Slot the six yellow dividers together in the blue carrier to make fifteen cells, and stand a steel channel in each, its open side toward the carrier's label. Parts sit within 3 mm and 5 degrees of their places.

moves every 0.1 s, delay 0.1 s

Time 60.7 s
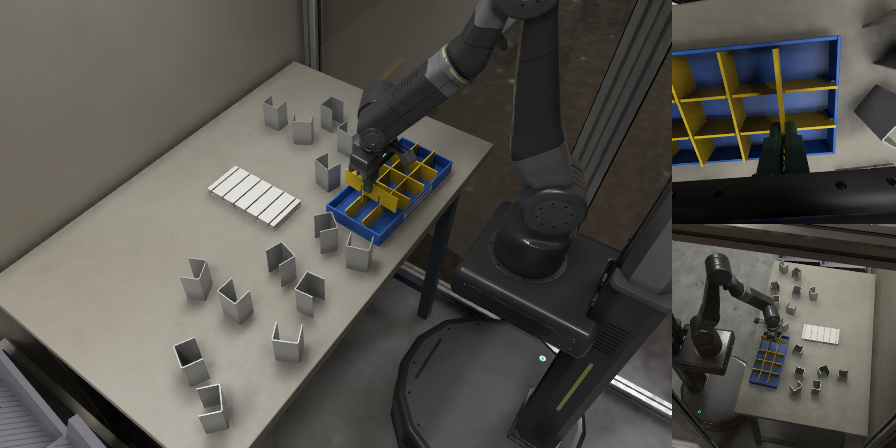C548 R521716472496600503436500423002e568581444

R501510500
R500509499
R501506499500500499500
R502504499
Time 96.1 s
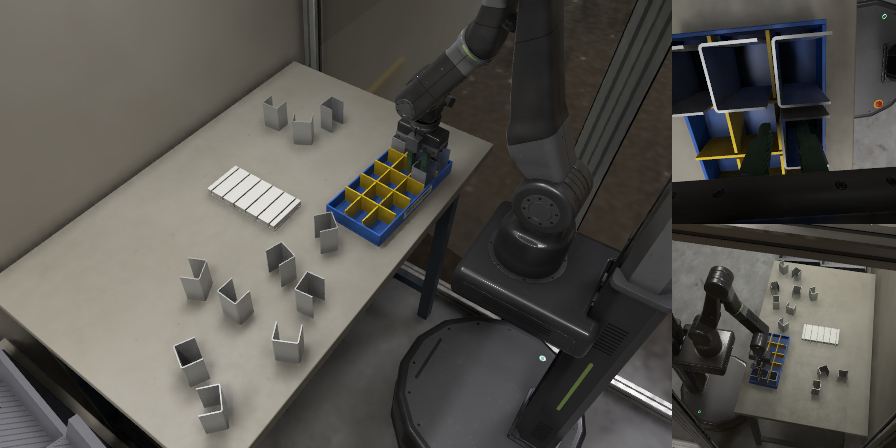C548 R552723495500600500577500437024e573582459

R500487500
R498476503
R492468509
R479472523
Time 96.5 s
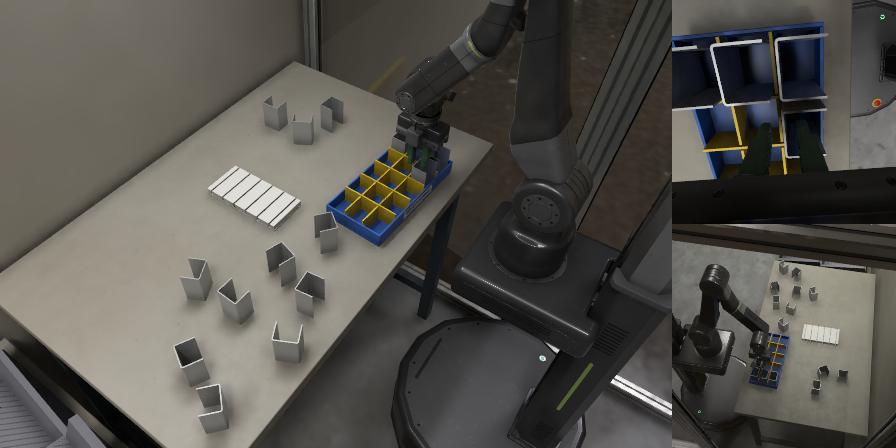C548 R551717496500600500577500437024e578580455

R466482538
R458492547
R457498548
R457501548
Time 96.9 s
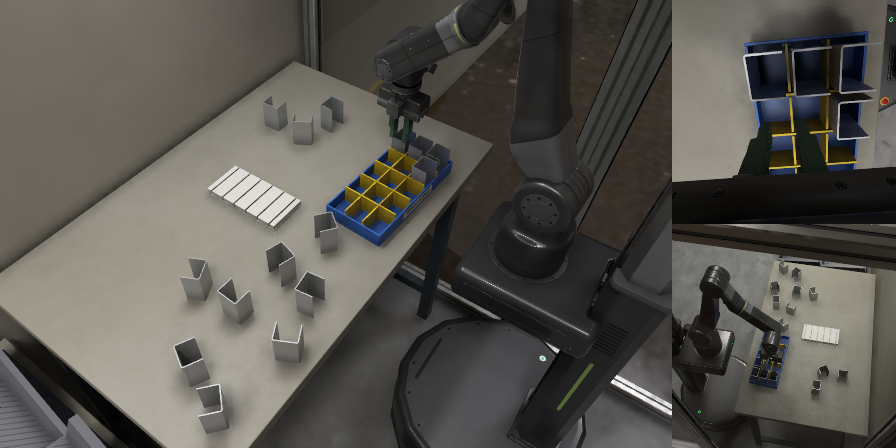C548 R538708510500600499577500436024e575581460

R457501548
R458501548
R458501548
R458502547
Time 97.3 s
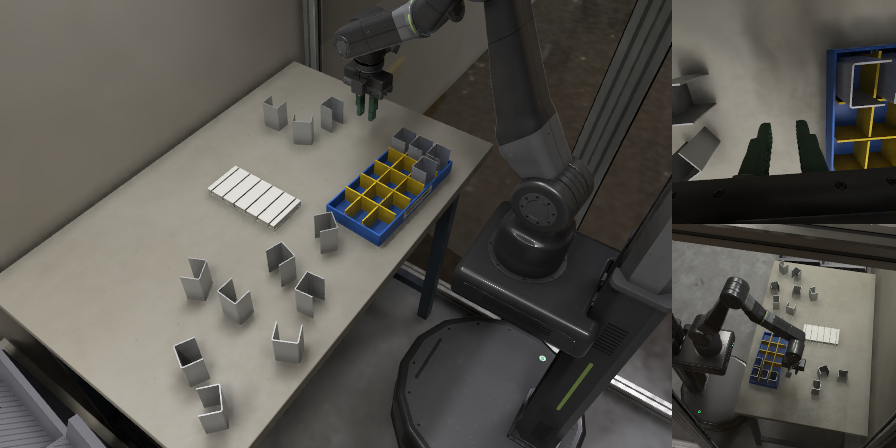C548 R520709531500600499577499436024e561591473

R459503545
R465504539
R472505532
R482507521501499501500
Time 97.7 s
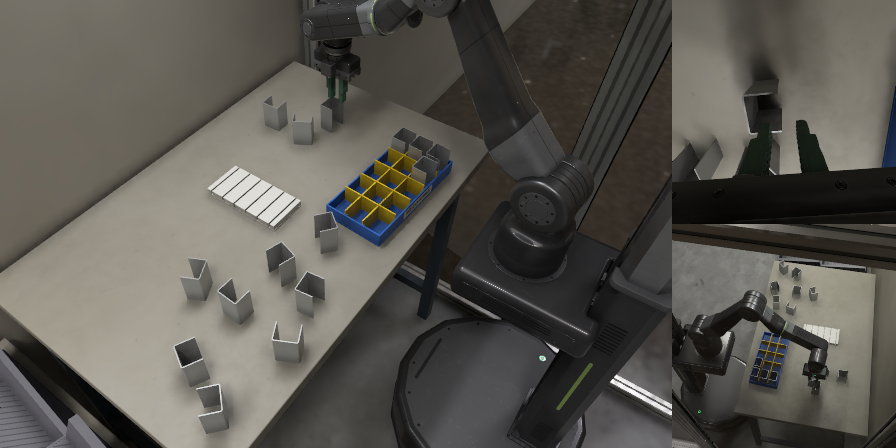C548 R503710551500600499577499436024e550605486

R490507511
R496504503
hold
hold
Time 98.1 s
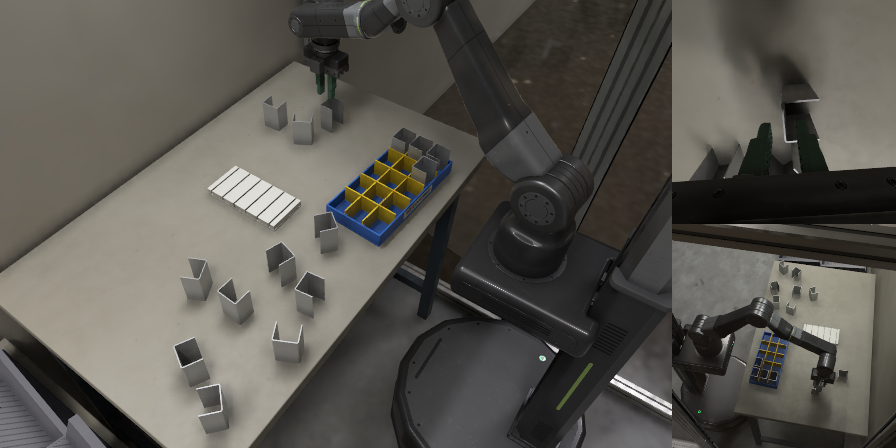C548 R497713557500600500578500437024e545611490

hold
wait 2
R501498499
hold
hold
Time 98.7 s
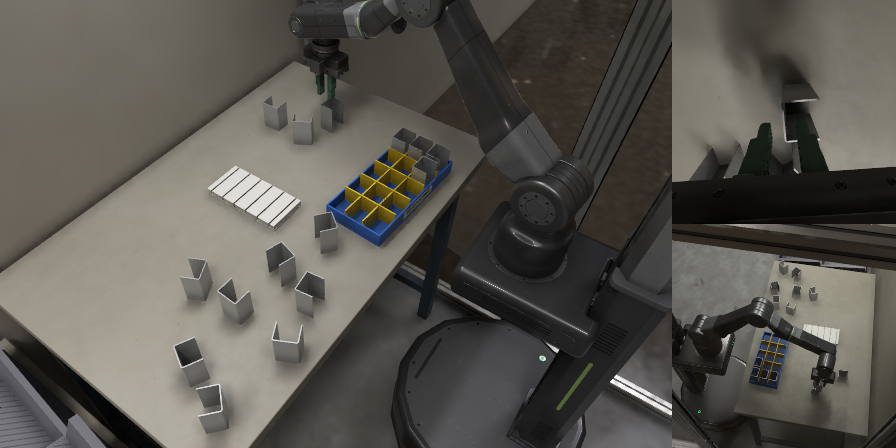C548 R497713557500600500578500437024e546611490

hold
R501507499
R500515499
R500522499
R501523499
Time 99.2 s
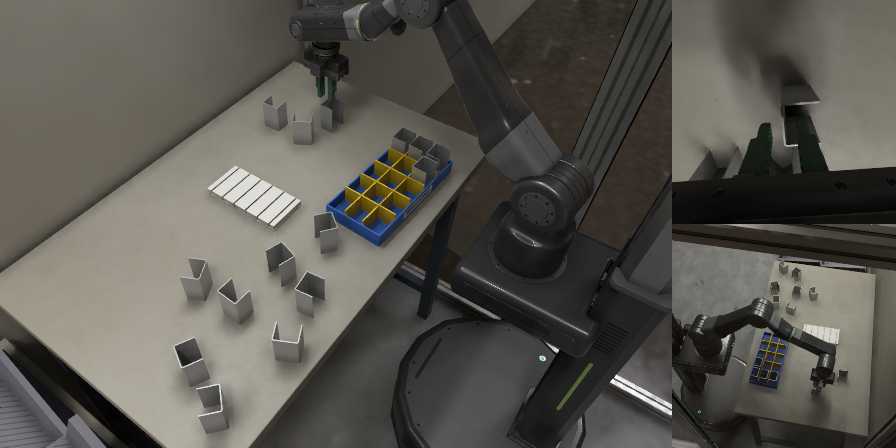C548 R497716557500600500578500437024e545612491

R501517499
R501507499500501500476
hold
hold
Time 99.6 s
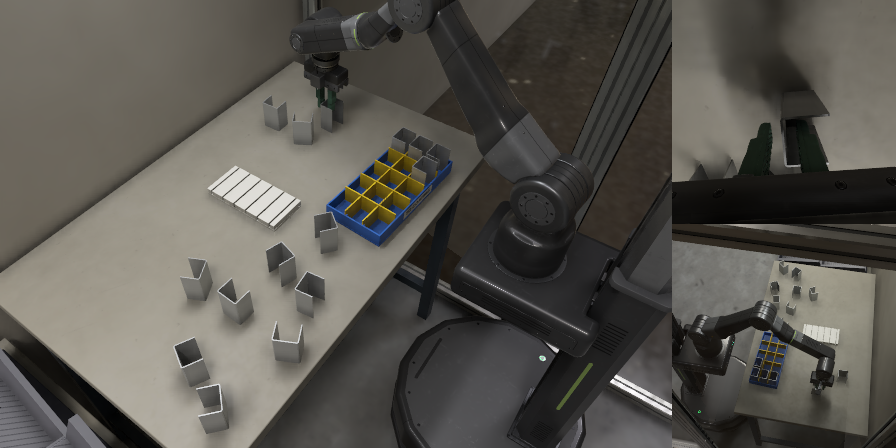C548 R497724557500600500577500437024e543615493

R500499500
hold
hold
R501498499
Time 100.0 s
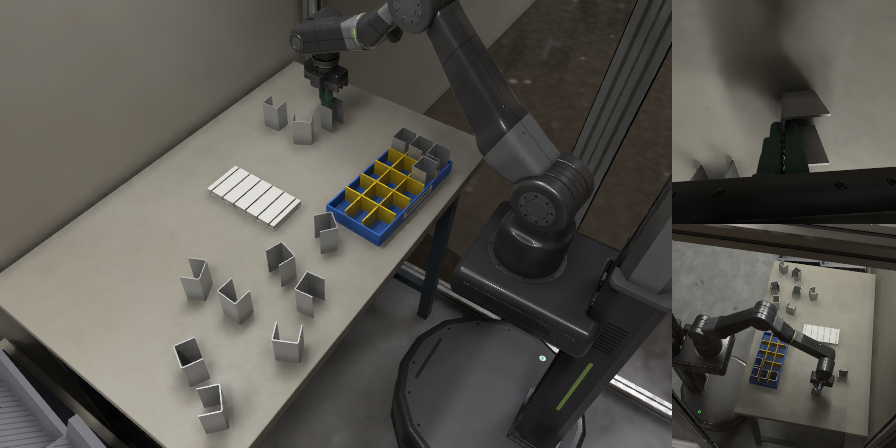C548 R497724557500600500577500436002e543615493

R501493499
R500485499
R500472499
R501460498
R506449493
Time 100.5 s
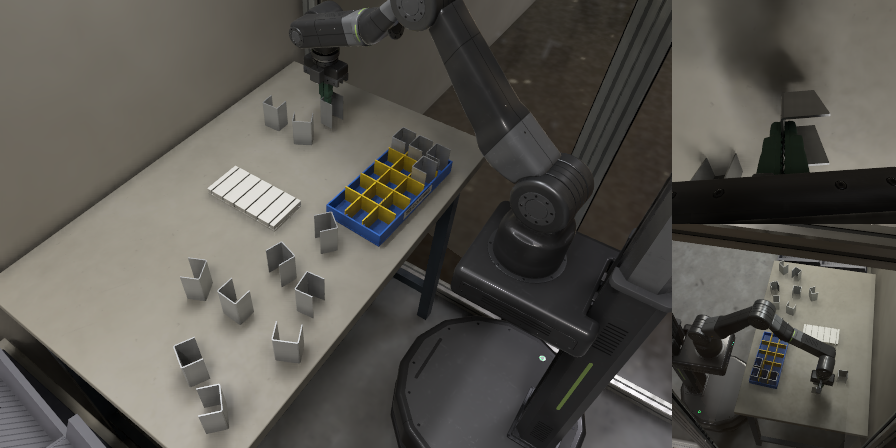C548 R497718557500600500577500436002e544613491

R512445486
R524456472
R534473459
R540488451
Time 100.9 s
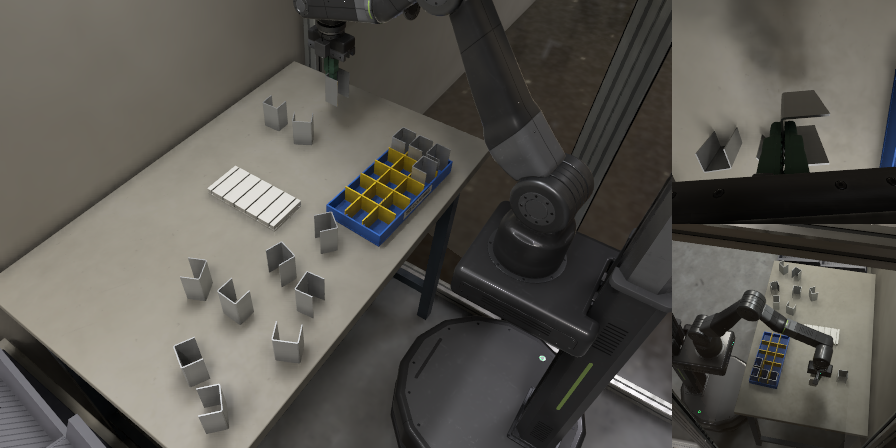C548 R503697551500600500577500437002e553600483

R543497449
R543502449
R542502449
R542503449
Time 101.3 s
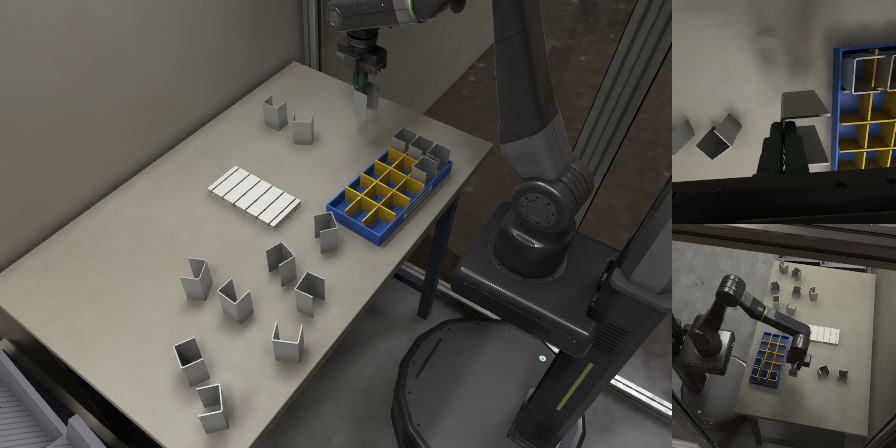C548 R520695530499600500577501436002e568586467

R542504451
R536505457
R529507465
R519508477
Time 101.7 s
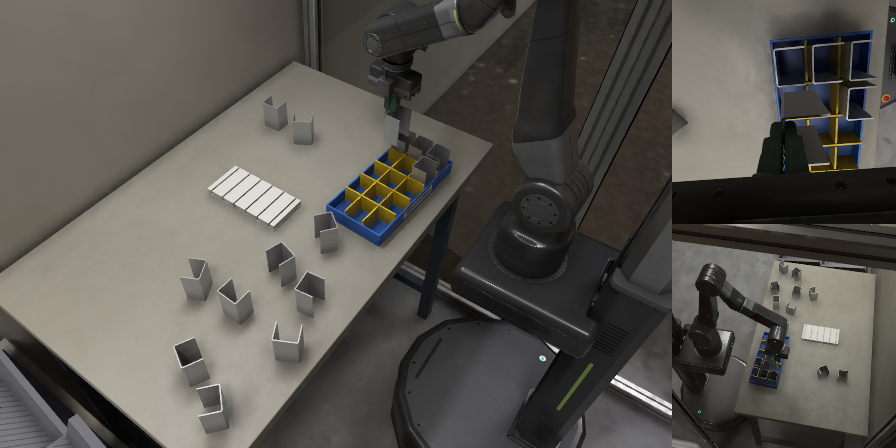C548 R537697509499600500577501437002e581579454

R511507488
R505504495
hold
hold
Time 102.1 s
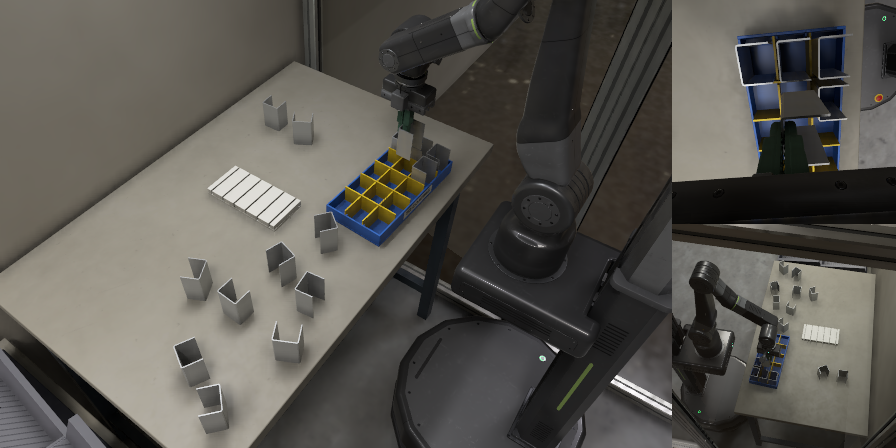C548 R542700503500600500577500436002e584577451

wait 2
R500500500
hold
R500500500
hold
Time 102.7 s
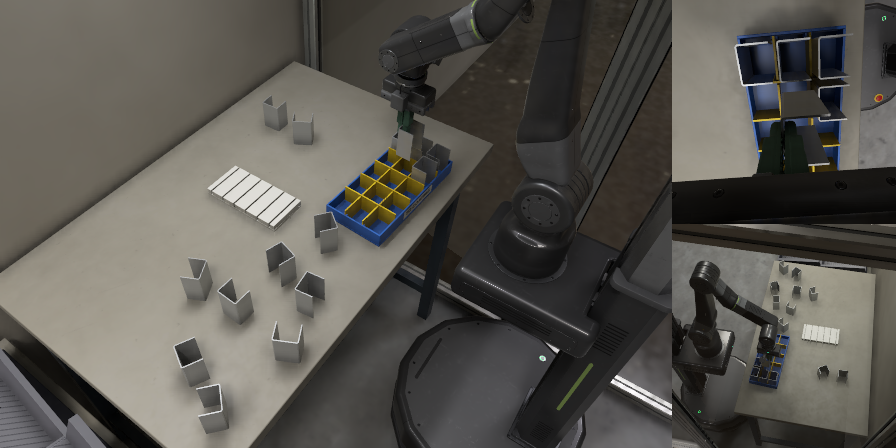C548 R542700503500600500577500436002e584577451

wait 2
R500505500
R500512499
R500523499
R501531500
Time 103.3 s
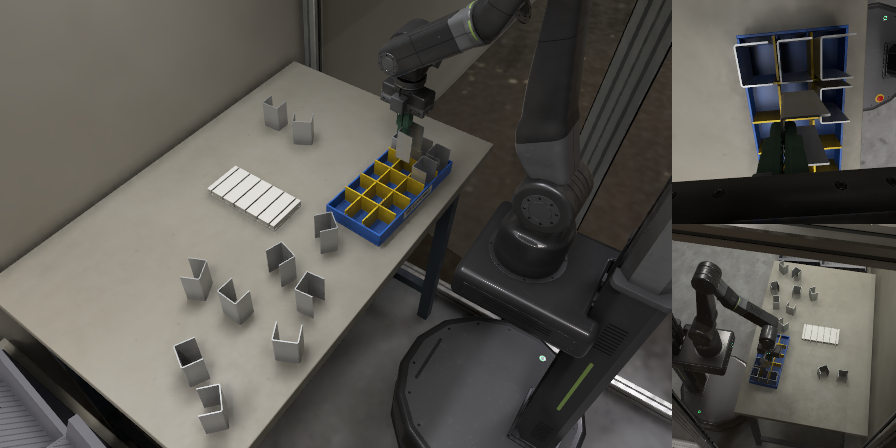C548 R542703503500600500577500436002e582578452

R501534500
R501531499
R500525499
R500518499
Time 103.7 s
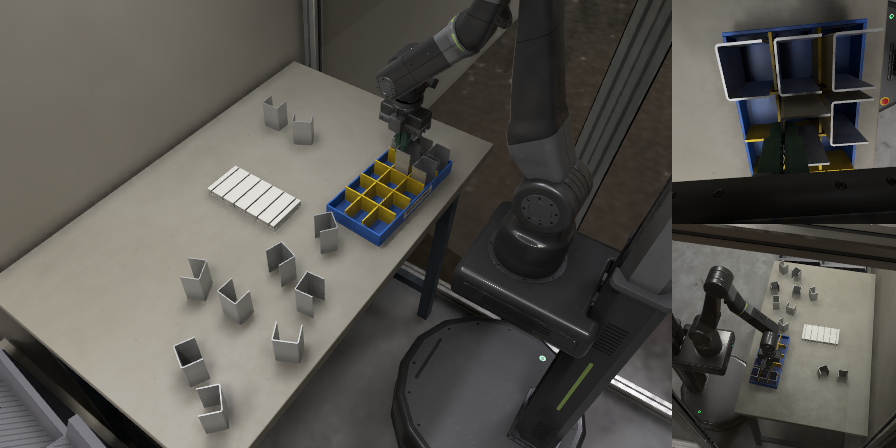C548 R542717503500600500577500436002e573582460

R501510500
R501504500500500500522
hold
hold
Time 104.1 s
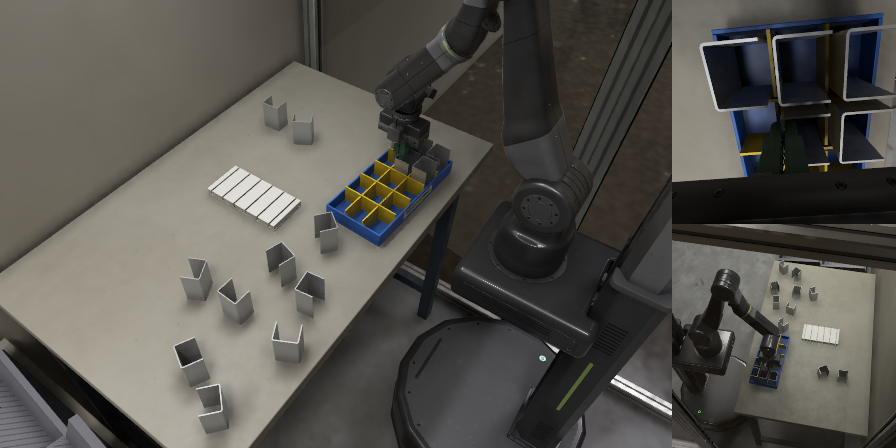C548 R542722503500600500577500437002e568584463

hold
hold
hold
hold
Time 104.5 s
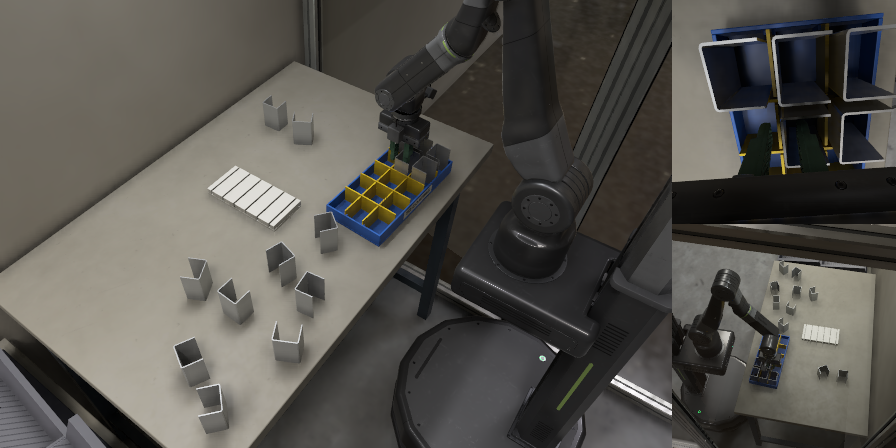C548 R542723503500600500577500436024e568585463

R501494499
R500487499
R497476501501497500500
R492469504501491500500
R480473510500478500500
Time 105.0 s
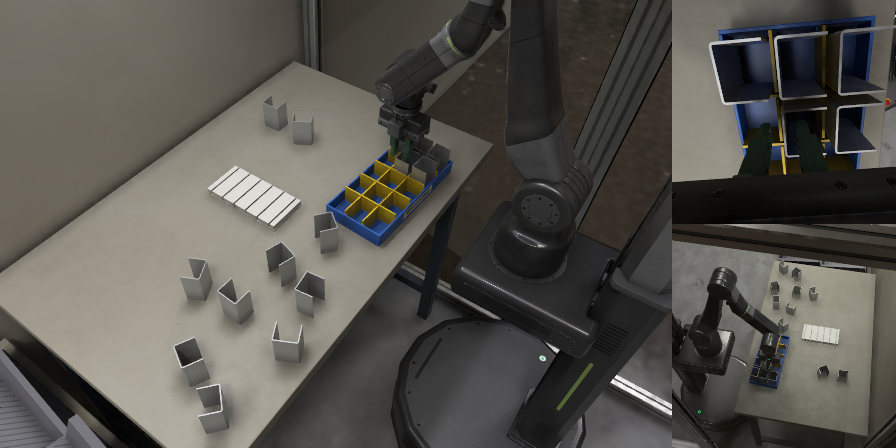C548 R541717503500600500578500438024e572582460

R467482517499466500500
R460491520500461500500
R460496520500459500500
R460499520500458500500
